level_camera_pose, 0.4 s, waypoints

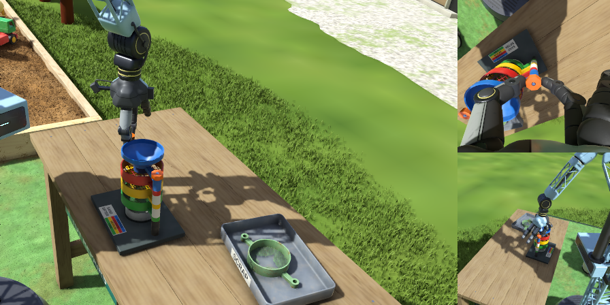R -206 669 1137, 0 100 -1, 2 1 100, 28, tips 0 -27 176, 30 125 157, 0 25 178, -30 124 157. Base. Camera 1652, 6 52 85, 99 -12 0
R449667534500600499502501600028t500500500i500500500m500500500r500500500 B500500500

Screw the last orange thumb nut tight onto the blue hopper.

R449667534500600500573500568009t500519493i500489508m500471488r500490508
